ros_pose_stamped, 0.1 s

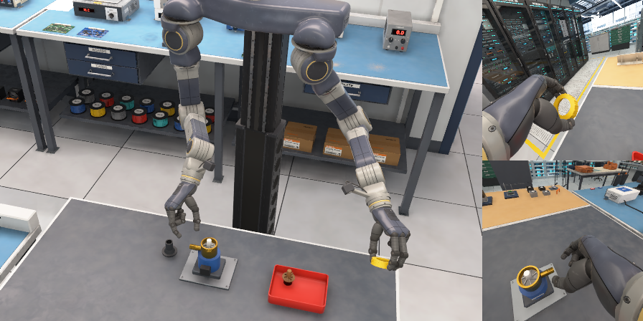R 480 10 131, 31 46 -83, 83 -56 0, 25, tips 15 19 124, 15 75 125, 7 43 74, -10 40 65, -21 39 59. L 424 552 199, 56 9 -82, -51 -75 -43, 50, tips 16 -13 124, 24 -78 125, 6 -78 125, -10 -43 56, -22 -42 51. Base. Camera 1399 536 1167, -75 -30 -60, -40 92 4
right_pose: {position: {x: 0.4799, y: 0.0101, z: 0.1306}, orientation: {x: -0.846, y: -0.449, z: -0.256, w: 0.135}}
right_gripper: {position: 0.0250}
right_thumb: {thumb_x: 0.0150, thumb_y: 0.0191, thumb_z: 0.1244}
right_index: {index_x: 0.0150, index_y: 0.0750, index_z: 0.1250}
right_middle: {middle_x: 0.0065, middle_y: 0.0431, middle_z: 0.0743}
right_ring: {ring_x: -0.0098, ring_y: 0.0401, ring_z: 0.0653}
right_little: {little_x: -0.0215, little_y: 0.0393, little_z: 0.0588}
left_pose: {position: {x: 0.4241, y: 0.5523, z: 0.1990}, orientation: {x: -0.897, y: 0.325, z: -0.260, w: 0.147}}
left_gripper: {position: 0.0499}
left_thumb: {thumb_x: 0.0156, thumb_y: -0.0127, thumb_z: 0.1245}
left_index: {index_x: 0.0237, index_y: -0.0777, index_z: 0.1253}
left_middle: {middle_x: 0.0063, middle_y: -0.0776, middle_z: 0.1255}
left_ring: {ring_x: -0.0104, ring_y: -0.0426, ring_z: 0.0557}
left_little: {little_x: -0.0220, little_y: -0.0419, little_z: 0.0508}
base: {forward: 0.0000, left: 0.0000, turn_left: 0.000}

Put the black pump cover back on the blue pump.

right_pose: {position: {x: 0.4763, y: -0.0287, z: 0.0958}, orientation: {x: -0.861, y: -0.421, z: -0.256, w: 0.124}}
right_gripper: {position: 0.0251}
right_thumb: {thumb_x: 0.0150, thumb_y: 0.0190, thumb_z: 0.1244}
right_index: {index_x: 0.0149, index_y: 0.0750, index_z: 0.1249}
right_middle: {middle_x: 0.0065, middle_y: 0.0432, middle_z: 0.0744}
right_ring: {ring_x: -0.0098, ring_y: 0.0401, ring_z: 0.0660}
right_little: {little_x: -0.0213, little_y: 0.0393, little_z: 0.0590}
left_pose: {position: {x: 0.4243, y: 0.5524, z: 0.1989}, orientation: {x: -0.897, y: 0.325, z: -0.260, w: 0.147}}
left_gripper: {position: 0.0352}
left_thumb: {thumb_x: 0.0161, thumb_y: -0.0317, thumb_z: 0.1215}
left_index: {index_x: 0.0233, index_y: -0.0686, index_z: 0.1236}
left_middle: {middle_x: 0.0057, middle_y: -0.0684, middle_z: 0.1234}
left_ring: {ring_x: -0.0107, ring_y: -0.0428, ring_z: 0.0554}
left_little: {little_x: -0.0213, little_y: -0.0410, little_z: 0.0514}
